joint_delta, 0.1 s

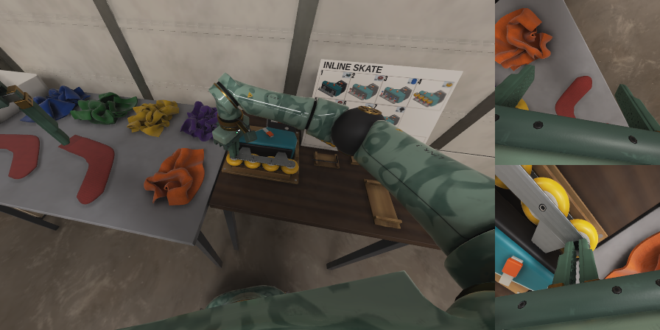R joints 83 9 -79 72 -146 114 159, 547 -30 878, 0 -1 -100, -69 72 -1, 6. L joints 146 66 -116 118 155 -121 117, 398 320 1108, 0 0 -100, -45 89 0, 110. Torso joints 288. Base. Camera 160 -12 1315, 60 -10 -80, -16 -99 0

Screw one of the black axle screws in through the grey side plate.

R498499501499498500510494 B500500500
